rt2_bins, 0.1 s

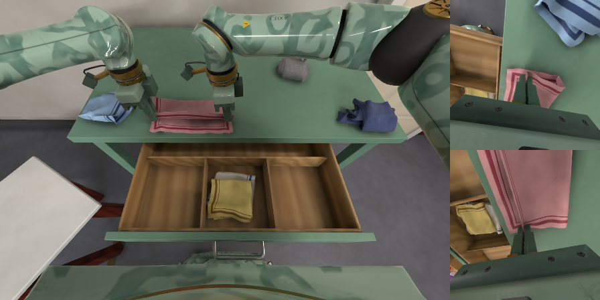R 542 -8 809, -6 -11 -99, 100 1 -6, 2. L 545 207 808, -6 -8 -100, 100 0 -6, 2. Base. Head 0 60. Camera 212 0 1187, 50 0 -87, 0 -100 0

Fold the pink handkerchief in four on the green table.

0 127 128 127 128 119 128 255 125 128 127 128 120 128 255 128 128 128 128 128
